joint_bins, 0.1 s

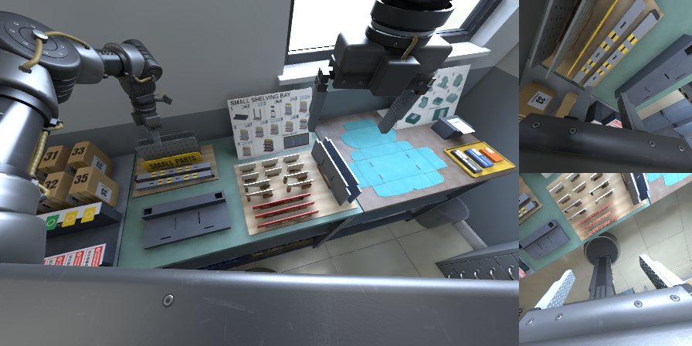R joints 160 18 -124 125 -43 50 -163, 361 -139 563, 0 0 -100, 0 -100 0, 110. L joints 103 22 -143 56 -70 35 74, 606 419 263, -19 15 -97, -72 -69 4, 44. Torso joints 900. Base. Head 2 56. Camera 121 2 764, 56 2 -83, 3 -100 0

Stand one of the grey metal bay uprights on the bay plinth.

127 128 128 130 129 126 129 255 116 136 143 125 130 112 109 102 130 128 128 128 128 128
